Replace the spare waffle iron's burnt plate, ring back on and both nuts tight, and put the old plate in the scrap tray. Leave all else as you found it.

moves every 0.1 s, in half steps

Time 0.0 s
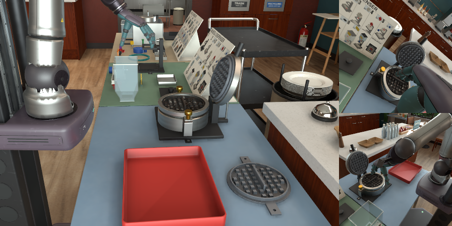C526 R471572550500600500600500503096t515488623i521606624m504606625r487607622l472604602e427486465

R500498498
B495502500
B483508500
B469515500
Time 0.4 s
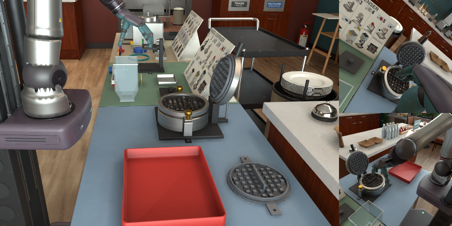C526 R467572551500600500600500503096t515488623i521606624m504606625r487607622l472604602e424486467

B459519500
B458520500
R500500496 B466516500
B480510500
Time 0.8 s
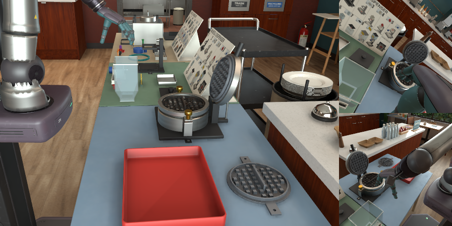C526 R449571559500600500600500503096t515488623i521606624m504606625r487607622l472604602e407486474

hold
hold
hold
hold
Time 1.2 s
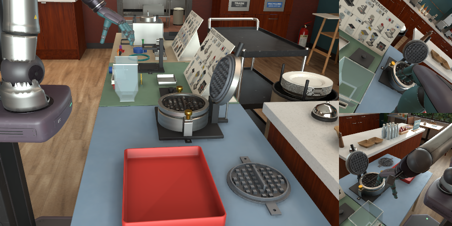C526 R450572559500600500600500503096t515488623i521606624m504606625r487607622l472604602e405486475

hold
hold
hold
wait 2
Ri501500500r500494501l500499500
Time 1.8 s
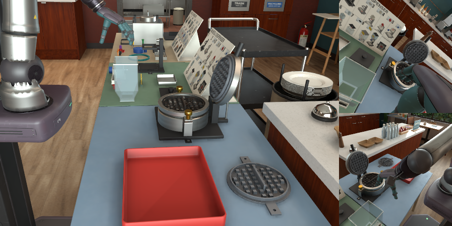C526 R449572559500600500600500503096t515488623i521606624m504606625r487607622l472604602e405486475

Ri502500500m501500500r500467498l502482507
Rm502500500r502439474l505451500
Ri502500500m502500500r502445453l507438474
Rr504470452l505457455
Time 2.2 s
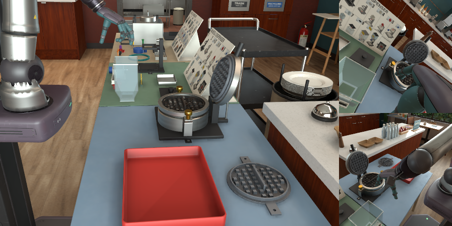C526 R449572559500600500600500503096t515488623i523605624m505606625r486555608l473568608e405486475

Rr502495472l503486462
Rr500499488l501500480
Rr500500495
R510498497500506500500t500510501i500486501m500489500l501500496
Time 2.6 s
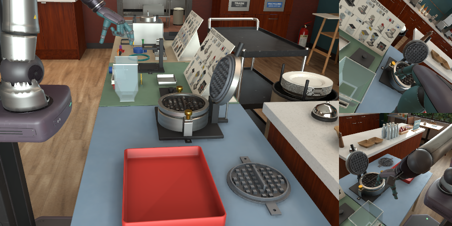C526 R449572559500600500600500503096t515488623i524605624m506606625r490540567l479539561e405486475

R532500495500516500500t500512501i500485501m500488500
R564500494500532500500t500514501i500487500m500488500l500500499
R594500491500548500500t500512500i500489500m500488500
R616500489500560500500t500513500i500488500m500488500
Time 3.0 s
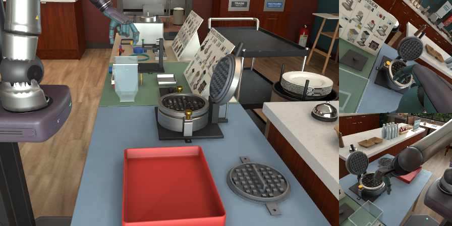C526 R459572559500600500599500487071t515503624i524588625m506591625r490540566l479539560e409487480

R625502488500566500500t500512500i500488500m500488500
R629508488500570500500t500511500i500490500m500488500
R629518488500572498500t500509500i500495500m500495500
R623532489500576498500t500502500i500497500m500495500
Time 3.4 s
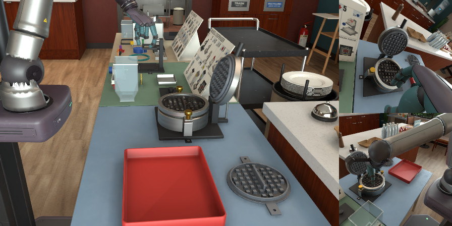C526 R478572558499600500588500452046t515516624i524575626m506578625r490540566l479539560e419493494

R616546489500578498500t500502500m500496500
R604558490500576500500t500502499i500497499m500497499
R589568490500572500500t501515497i499492498m500493498r500500498l500500498
R575576491500566500500t500504500i500498500m500498500r500500499l501500500
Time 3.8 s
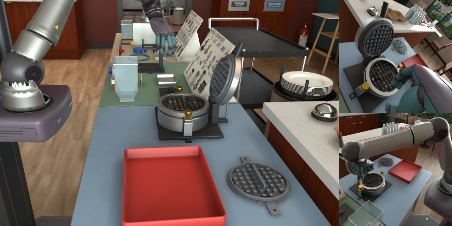C526 R499581556500600500557500417038t515520624i524572625m506573625r490540566l479539560e434508509

R562582492500564498500t500498501i500503501m500501501l500500501
R552586493500560500500r500500501l500500501
R544592494500558500500
R538588495500552500500
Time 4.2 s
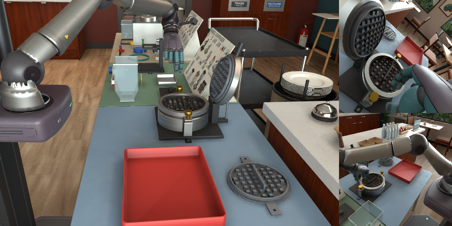C526 R511598556499600499516500401037t515521624i524573625m506573625r490540566l479539560e446526519

R528574495500542500500
R518552494502530498500
hold
R500508496
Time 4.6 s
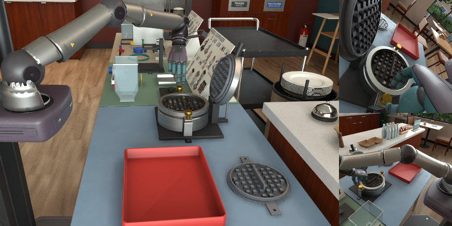C526 R515609555500600500495500400038t515521624i524573626m506573625r490540566l479539560e453538521

R498500498
R498500498
hold
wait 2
R498496496
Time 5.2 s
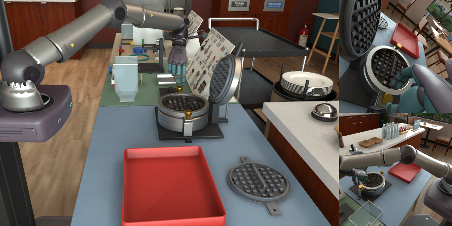C526 R515609555500600500495500400038t515521624i524573626m506573625r490540566l479539560e453539521

hold
hold
hold
R492516503500500502500
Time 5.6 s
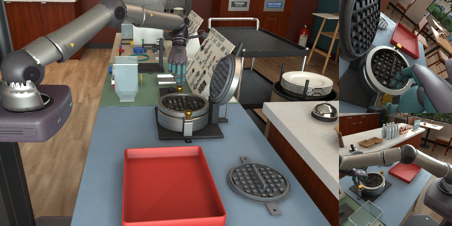C526 R515609555500600500495500400038t515521624i524573626m506573625r490540566l479539560e453538521

R489536507t500506500i500495500m500495500
R489546507
R492538505t500506500i500494500m500495500
R496522500t500505500i500494500m500495500
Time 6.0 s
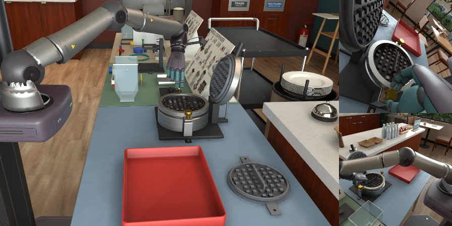C526 R514615556499600500495500400027t515526625i524568626m506568625r490540566l479539560e453542523

R498510498t500505500i500494500m500495500
Rt499500500i500499500m500495500
Rt500499500m500497500
Rt501508498i499494499m500497499r500500499l500500499
Rt501515496i499491498m500495498r500500497l501500497
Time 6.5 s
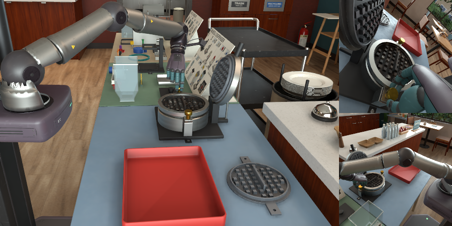C526 R514617556499600500495500400022t515528625i524565626m506564626r490540565l478539559e454542523

Rt501516495m500494497
R498498498500494500500i499491497m500494497r500500497l501501497
R498498498500456500500t501515496r500500497l501500497e481456494
R498498498500414500500l500500498
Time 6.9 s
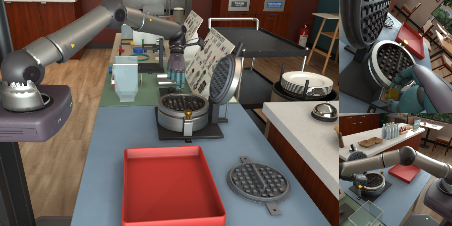C526 R514617556499600500502500400020t515529624i524564626m506564625r490540562l479540556e453540523

R496496496502384498500r500500497l500500498
R496496496502372498500
R498496496502370500500t502516496m500493498r500501497l500501498e457396444
R498498498500368500500t503518494i498490497m500493497l500501498
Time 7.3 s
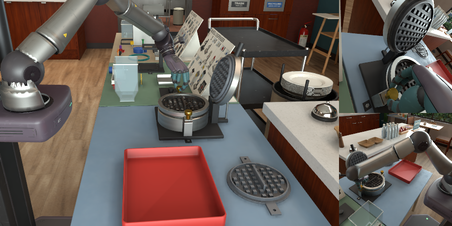C526 R514617556499600500576501435020t515529624i524564625m506563625r490540558l479540553e443520516

R498498498500370500500t503520494i498489497m500492497l500501498
R498498498502370500500t503522493m500492497r500501499
R498496498502370500500l500501499e514450412
R496498498502372500500t502521493r499501499
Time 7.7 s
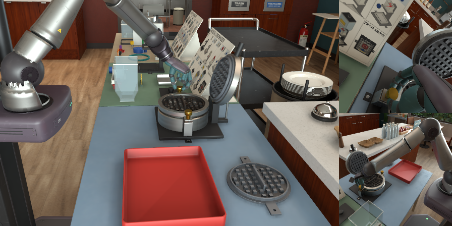C526 R514617556499600499600501509020t516529624i524564626m506563625r490541557l478541551e442508502

R496498498502382500500
R496498498504394500500
R498500498504402502500i498487496m499491496r500502499
R498500498502406502500
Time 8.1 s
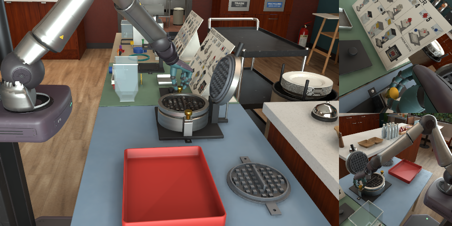C526 R514617556500600498578501562020t515530624i524565626m506564625r490542556l478542551e454508482

R500498498502408502500
R500496498504406502500e618652338
R500494498504400504500
R502494496504394504500
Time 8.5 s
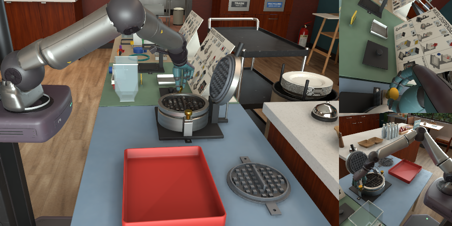C526 R514617556500600498524502597019t515530624i524564626m505564625r490543556l478542551e475530455

R502494496504386504500t503517495i498489497m501492497
R502494496504378502500t503519494i498488496m501491497
R500494498502372502500e534616581
R498496498502368502500t502520494
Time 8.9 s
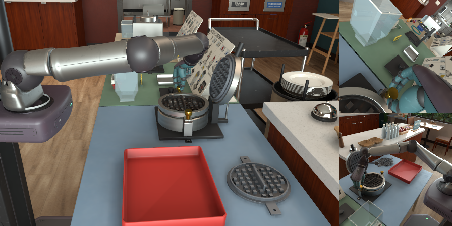C526 R515617556500600499461501592020t516530624i525565626m506564625r490543556l478542551e484556456

R498496496502368502500
R498496496500374502500t501515495i498490497m499493497
R496496496500406500500t500505499i499497499m500497499
R496496496500452500500t500498500i500501500m500501500
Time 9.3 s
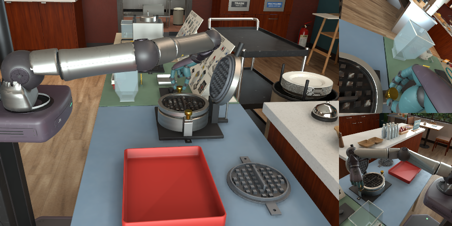C526 R514617556500600500408499538021t516529624i525565626m506564625r490543556l478542551e483564482

R497496494498520500500t500497500i500503500m501503500
R499496494498578500500t500496500i500505500m500505500e518488394
R499496494498614500500t500494500i500506500m500507500r500498504l501498502
R498496496500628500500t500496500i499504500r500499503l500499503e504464345
